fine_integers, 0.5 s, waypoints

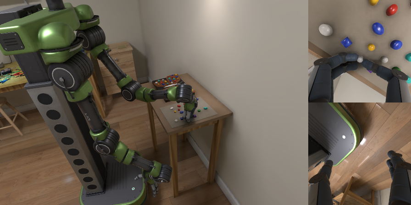R 257 -248 456, -29 8 -95, 73 -63 -28, 126, tips 0 -75 146, 12 74 147, -12 74 147. L 576 -69 783, 1 1 -100, 67 74 1, 7, tips 0 13 129, 12 -12 131, -12 -10 130. Base. Camera 329 -868 1505, 5 81 -58, 99 -12 -9
25660,-24793,45619,-26426,-12412,3414,12610,0,-7484,14559,1152,7363,14674,-1151,7363,14674,57643,-6902,78267,11233,29295,119,695,0,1307,12852,1152,-1157,13051,-1152,-1040,12988,0,0,0

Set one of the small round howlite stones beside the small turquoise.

25665,-24805,45612,-26429,-12413,3421,12610,0,-7483,14560,1152,7361,14675,-1151,7361,14675,57594,-6929,78968,11251,29328,89,518,0,1202,12881,1152,-974,12967,-1152,-1047,12923,-1,-8,-1
